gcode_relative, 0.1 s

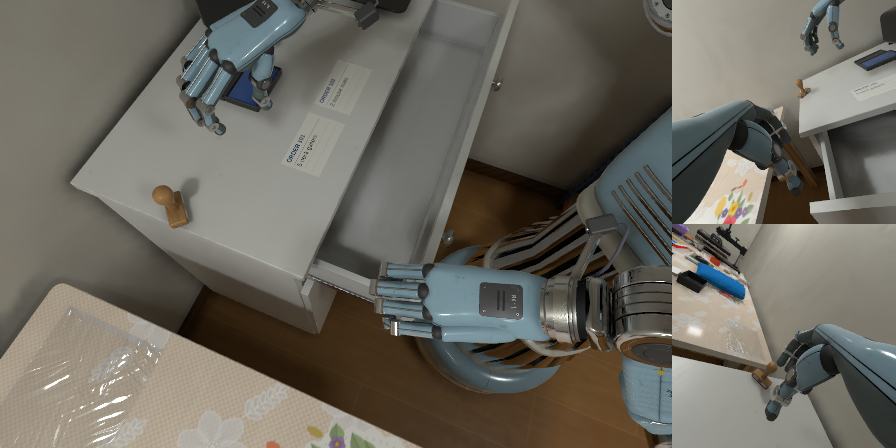R 545 -378 1007, 16 8 -98, 95 27 17, 65, tips 16 47 128, 25 128 127, 6 128 127, -11 129 122, -27 132 106. L 408 -58 948, -2 -20 -98, -88 47 -8, 61, tips 16 -49 128, 25 -125 127, 6 -127 127, -11 -126 122, -28 -128 106. Camera 560 16 1446, -15 -37 -92, -92 38 0

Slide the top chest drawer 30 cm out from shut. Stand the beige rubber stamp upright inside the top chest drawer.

T1 G91 G1 X23.6 Y4.1 Z-2.6 A0.4 B-1.5 C2.0 S60.0
T1 M100 (thumb) 0.0 3.6 0.0
T1 M100 (index) 0.0 -3.7 0.0
T1 M100 (middle) 0.0 -1.7 0.0
T2 G91 G1 X-10.2 Y-6.8 Z-10.9 A-1.3 B-0.2 C-3.6 S53.0
T2 M100 (thumb) 0.0 -1.8 0.2
T2 M100 (index) 0.0 3.3 0.0
